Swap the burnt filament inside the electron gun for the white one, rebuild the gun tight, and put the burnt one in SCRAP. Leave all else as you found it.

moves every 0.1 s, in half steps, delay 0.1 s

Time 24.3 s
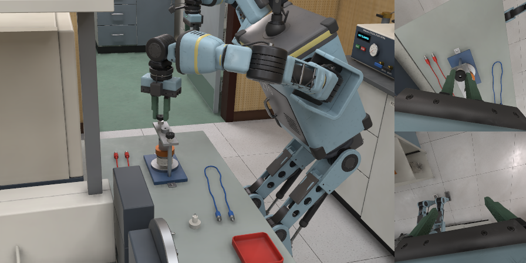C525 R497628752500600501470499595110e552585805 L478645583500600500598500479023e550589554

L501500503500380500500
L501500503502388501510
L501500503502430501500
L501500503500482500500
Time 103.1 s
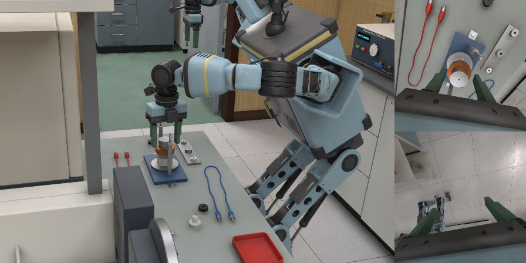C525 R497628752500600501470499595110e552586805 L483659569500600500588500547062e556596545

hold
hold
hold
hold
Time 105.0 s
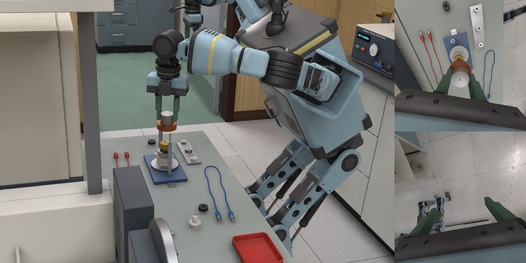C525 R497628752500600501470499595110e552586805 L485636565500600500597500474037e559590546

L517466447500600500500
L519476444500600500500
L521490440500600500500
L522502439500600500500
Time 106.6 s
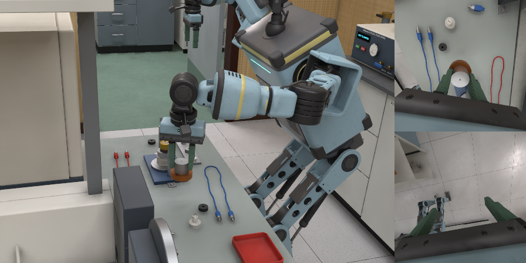C525 R497628752500600501470499595110e552586805 L497657527500600500403500523037e573608533

L502558497500590500500
L501552498500560500500
L500546500500530500500
L499532502500512500500
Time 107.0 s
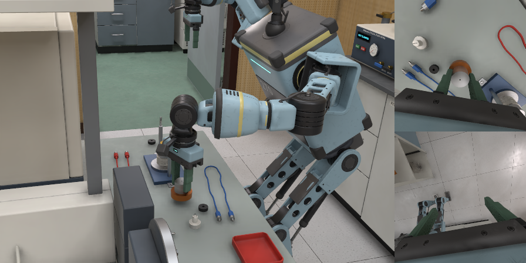C525 R497628752500600501470499595110e552586805 L497671525500600500435500576037e574614532

L499520502
hold
L500504500500500500510
L500502500
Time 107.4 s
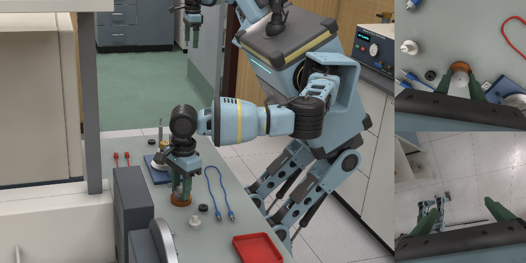C525 R497628752500600501470499595110e552586805 L497676526500600500440500580037e574616532

hold
hold
hold
hold
L500482500
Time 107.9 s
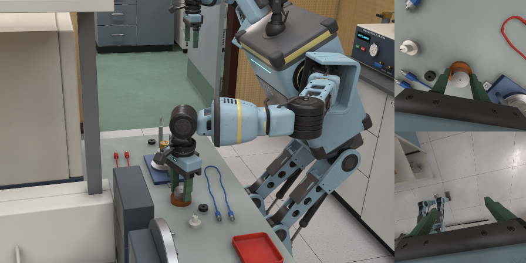C525 R497628752500600501470499595110e552586805 L497676526500600500440500580047e574617532

L500462500
L501444503498504499500
L499430509498508499500
Re498500499 L493412524500512500500e492460507
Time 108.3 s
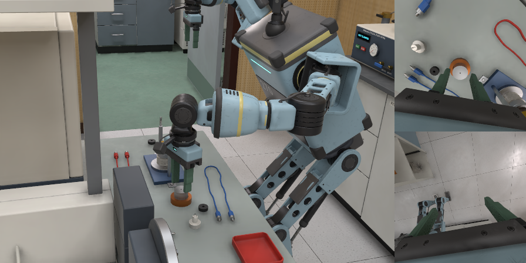C525 R497628752500600501470499595110e552586805 L497667526500600499441501581047e574614532

L487400541500514500500
L481400561500516500500
L475414578500516500500
L469432593500516500500
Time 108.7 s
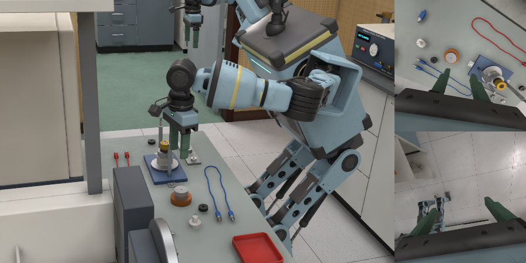C525 R497628752500600501470499595110e552586805 L494646536500600500450500587047e571605535

L466452603500518500500
L465482604500516500500e451480532
L468512599501516498500e455494529
L473546577501514498500e465508521
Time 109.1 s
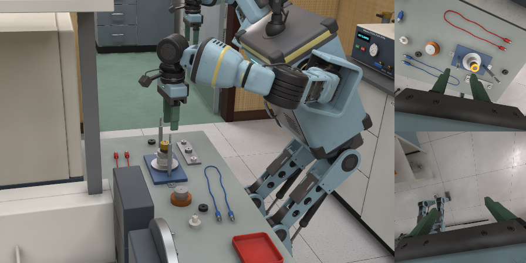C525 R497628752500600501470499595110e552586805 L487638558500600499461501592047e561600541

L480570553500512500500e476528509
L490568529500510500500e490526501
L497550510502508501500e498524496
L499528502e503516495
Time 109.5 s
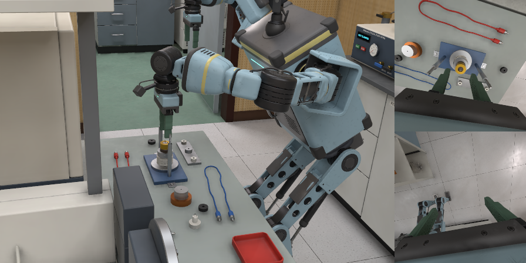C525 R497628752500600501470499595110e552586805 L483651568500600499470501595047e555604544

Le501506498
hold
hold
hold
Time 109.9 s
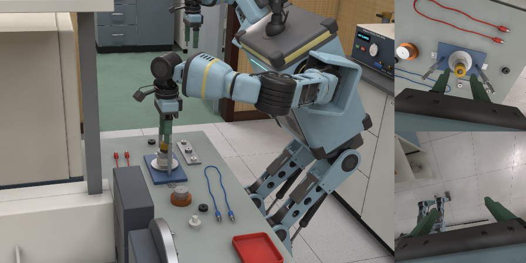C525 R497628752500600501470499595110e552586805 L483654569500600500471500596047e555606543

hold
L502516501500500500494
L502532501
L501538498
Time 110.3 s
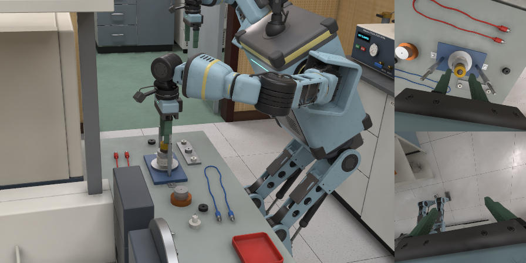C525 R497628752500600501470499595110e552586805 L483656569500600500471500596041e556606543

L501530498
L500518500
hold
hold
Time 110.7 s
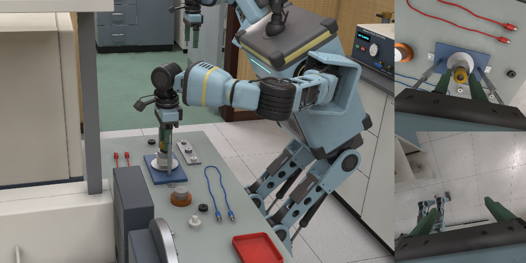C525 R497628752500600501470499595110e552586805 L483661568500600500471500596041e556609542

L500498500500500500479
hold
hold
hold
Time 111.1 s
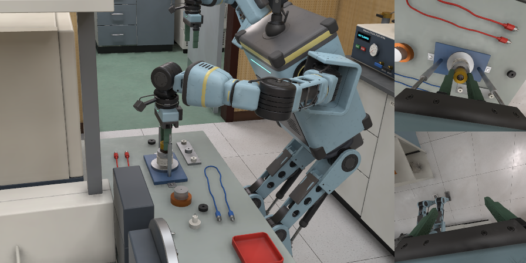C525 R497628752500600501470499595110e552586805 L483661568500600500471500596029e556609542

hold
L500500500
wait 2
L500488500
L500474500
L500464500500498500500
L501458498500496500500
L503440490500490500500
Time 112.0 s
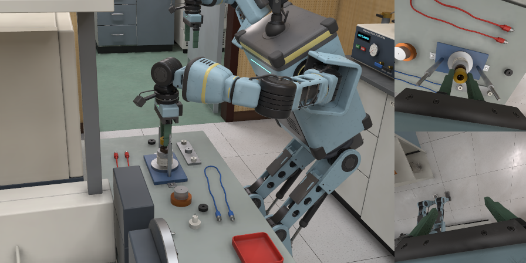C525 R497628752500600501470499595110e552586805 L483657568500600500470500595029e556607543

L509426477500484500500
L519428451500480500500e523464493
L528442424500478500500
L535470400500474500500
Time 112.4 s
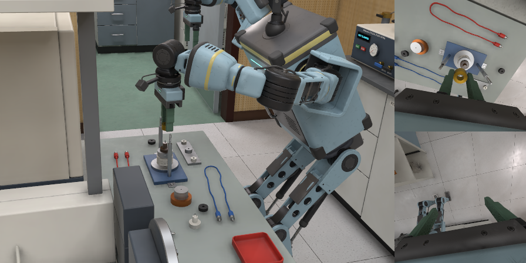C525 R497628752500600501470499595110e552586805 L485643563500600500460500592029e558601542

L538498388500474500500
L539520386500474500500
L539534386498474499500
L539546390498474499500
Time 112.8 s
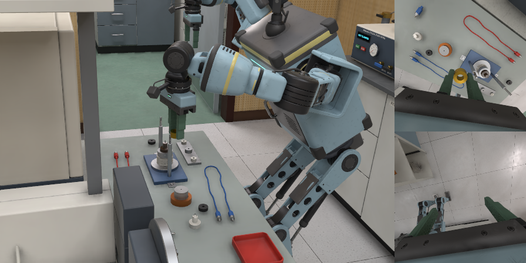C525 R497628752500600500470499595110e552586805 L493640540500600500443500582029e568602536

L536554394500474500500e536522482
L535560396500474500500e527520486
L532564401500474500500e522526490
L530568409499474502500e512526491
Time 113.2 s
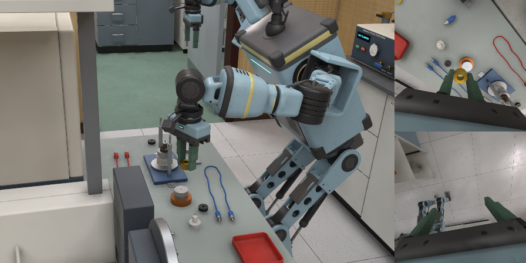C525 R497628752500600500470499595110e552586805 L501652516500600500428500570029e576607532

L527566423497478501500
L519556448498484499500
L511542469500488500500
L504524486
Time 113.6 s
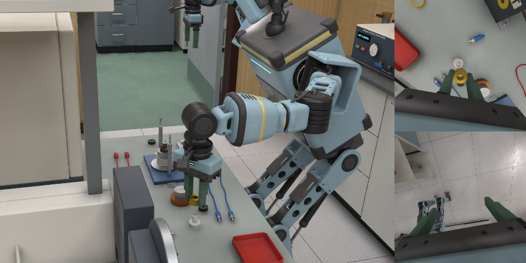C525 R497628752500600501470499595110e552586805 L507666500500600500418500557029e577613531

hold
hold
hold
hold
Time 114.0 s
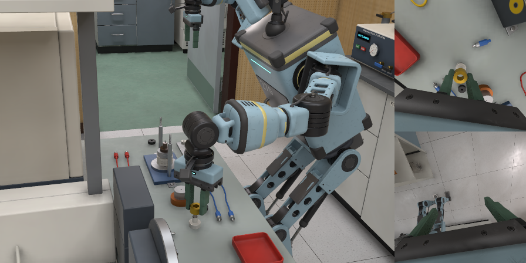C525 R497628752500600501470499595110e552586805 L507669498500600500416500555029e577614531

hold
L499504502
L497508501
L497510501
L500510500
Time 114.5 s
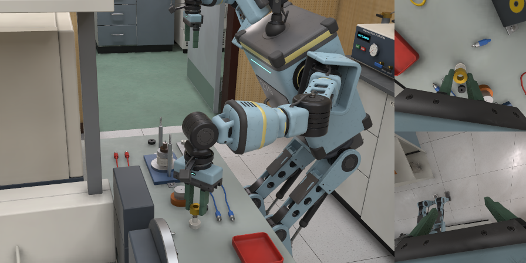C525 R497628752500600501470499595110e552586805 L507670498500600500416500555029e577614531

L500510500
L500510500
L500512500
L500512500
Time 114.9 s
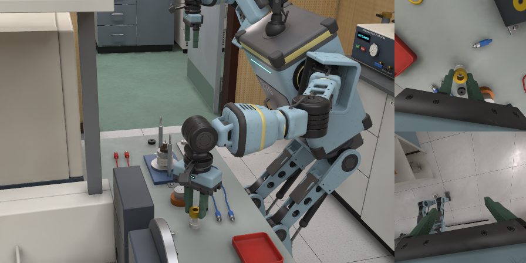C525 R497628752500600501470499595110e552586805 L507672498500600500416500555029e577615531

L500512500
L500510500
L500510500
L500510500
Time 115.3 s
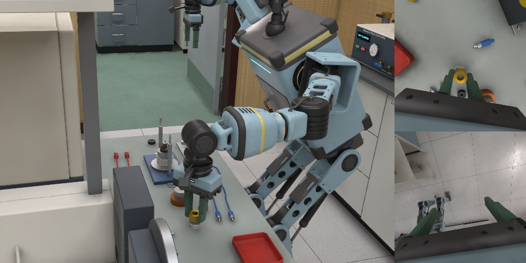C525 R497628752500600501470499595110e552586805 L507674498500600500416500555029e577616531

L500512500
L500512500
L500508500
L500500500
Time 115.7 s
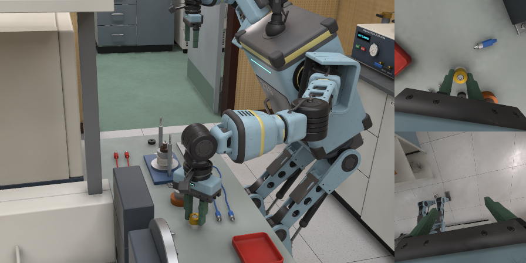C525 R497628752500600501470499595110e552586805 L507677498500600500416500555029e577617531

hold
hold
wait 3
L500500500500500500510
hold
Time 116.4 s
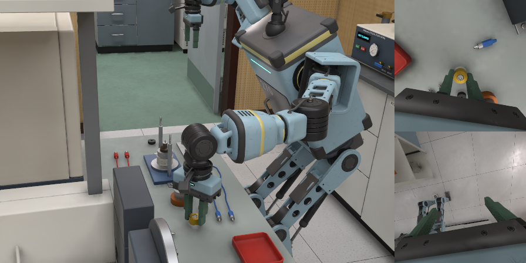C525 R497628752500600501470499595110e552586805 L507677498500600500416500555029e577617531

hold
hold
L500494500
L500476500
